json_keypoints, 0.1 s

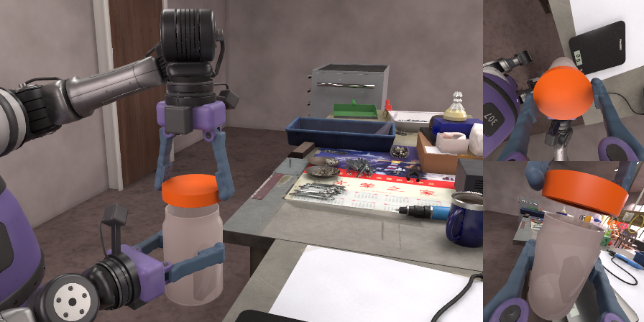R 493 87 929, 34 94 0, 94 -34 -1, 85. L 496 94 1021, 0 0 -100, 100 -4 0, 89. Camera 774 -462 1240, -33 90 -28, 94 34 0
{"right": {"points": [452.6, -25.7, 928.7, 444.1, 105.0, 929.4, 542.8, 69.2, 928.6]}, "left": {"points": [496.0, 93.7, 1141.0, 550.3, 92.0, 1021.0, 441.8, 96.4, 1021.0]}}

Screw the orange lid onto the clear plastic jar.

{"right": {"points": [452.6, -25.5, 929.2, 448.4, 103.6, 929.9, 538.4, 71.0, 929.2]}, "left": {"points": [494.9, 91.0, 1135.3, 544.5, 89.8, 1015.4, 445.5, 92.1, 1015.3]}}
